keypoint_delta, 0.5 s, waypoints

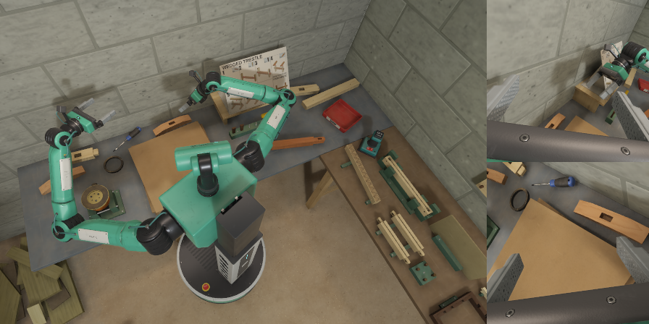R -228 1237 990, -67 74 -6, 28 33 90, 110. L -531 1027 790, 52 15 84, 85 -7 -52, 110. Base. Camera 1527, 4 88 47, 100 -5 0

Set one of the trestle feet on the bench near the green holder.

R488516489498507510527516495 L500500500501499500501499500 B500500500
